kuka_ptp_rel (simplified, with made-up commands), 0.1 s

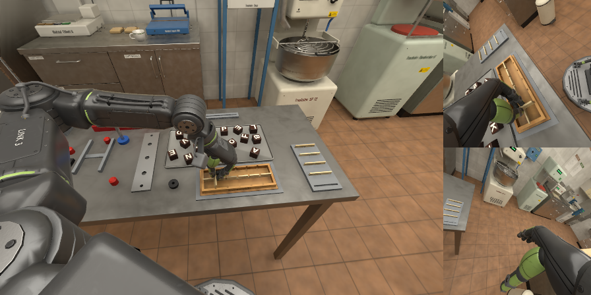R joints 143 78 -97 101 95 -98 24, 391 -413 348, 0 0 -100, 100 0 0, 96, tips 15 -12 123, 21 106 124, 4 106 125, -13 107 122, -28 104 102. L joints 89 63 -94 128 80 -66 12, 368 191 41, -12 24 -96, -57 78 26, 0, tips 14 -39 125, 24 -53 126, 7 -54 125, -10 -43 56, -22 -42 51. Torso joints 400. Base. Head 27 47. Camera 93 35 489, 61 31 -73, 45 -89 0

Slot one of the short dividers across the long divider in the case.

L: PTP_REL {A1 -0.05, A2 -0.22, A3 -0.11, A4 0.15, A5 -0.71, A6 -0.09, A7 0.50}
L: GRIP(0.4)
L: SET_thumb({thumb_x 0.8, thumb_y -0.9, thumb_z 0.0})
